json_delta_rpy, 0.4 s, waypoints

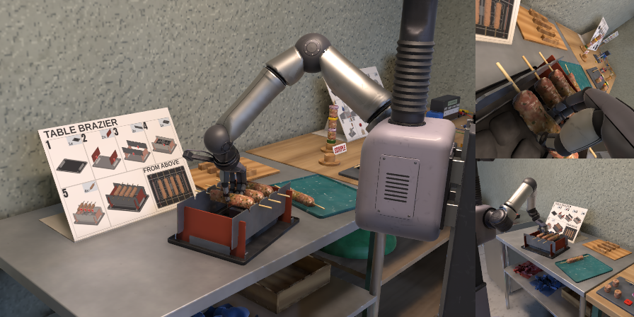R 487 -156 112, 0 0 -100, -1 -100 0, 20, tips 12 22 104, 17 55 105, 3 55 105, -11 52 102. Base. Camera -79 1080 641, 39 -87 -30, -91 -41 2

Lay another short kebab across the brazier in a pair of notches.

{"arm": {"position": {"x": -0.2, "y": -0.4, "z": -1.4}, "rotation": {"roll": 0.0, "pitch": -0.1, "yaw": 0.0}, "grip": 0.37, "thumb": {"thumb_x": 0.1, "thumb_y": -5.5, "thumb_z": 0.3}, "index": {"index_x": 0.0, "index_y": 5.2, "index_z": 0.2}, "middle": {"middle_x": 0.0, "middle_y": 5.9, "middle_z": 0.1}, "ring": {"ring_x": 0.0, "ring_y": 5.9, "ring_z": 0.1}}, "base": {"forward": 0.1, "left": 0.0, "turn_left": 0.0}}
